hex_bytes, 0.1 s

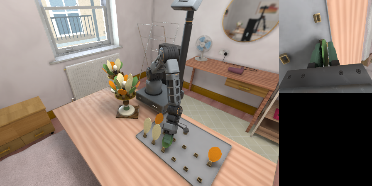R 163 692 540, -25 76 -60, -57 -62 -54, 16. Base. Camera 1573, -1 54 84, 100 1 0

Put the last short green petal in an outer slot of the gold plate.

800800800800800800E46800800800
